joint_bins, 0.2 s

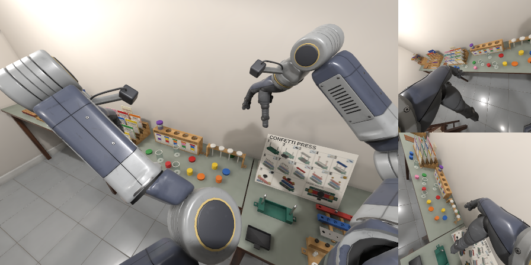R joints 62 97 -51 92 80 -97 28, 504 -312 1354, 0 0 -100, 100 0 0, 96, tips 15 -12 123, 23 106 124, 6 106 125, -10 40 67, -21 39 60. L joints -59 94 52 100 -76 -98 -36, 493 118 1329, 0 0 -100, -100 0 0, 96, tips 15 12 123, 23 -106 124, 6 -106 125, -10 -40 66, -21 -39 60. Torso joints 734. Base. Head -14 36. Camera 118 -24 1610, 78 -20 -60, -25 -97 0

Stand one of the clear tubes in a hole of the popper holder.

126 128 127 126 127 129 128 255 128 128 128 128 128 128 128 128 128 128 128 128 128 128 128 130 128 130 126 129 129 128 255 128 128 128 128 128 128 128 128 128 128 128 128 128 128 128 128 133 132 126 128 128
